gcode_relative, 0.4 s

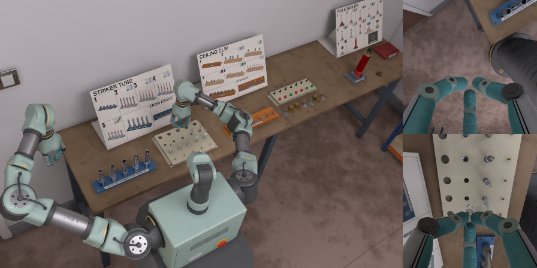R 575 -275 151, 1 0 -100, -87 50 0, 6, tips 0 -11 146, 9 5 146, -10 6 146. L 471 331 389, 0 0 -100, 0 -100 0, 9, tips 0 13 147, 11 -6 146, -11 -6 147. Base. Camera -476 455 1687, 48 -40 -78, -52 -85 11

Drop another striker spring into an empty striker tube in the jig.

T1 G91 G1 X-21.1 Y90.9 Z20.7 A0.0 B0.0 C0.0 S0.0
T2 G91 G1 X0.1 Y0.4 Z-0.2 A0.0 B0.0 C0.0 S9.9
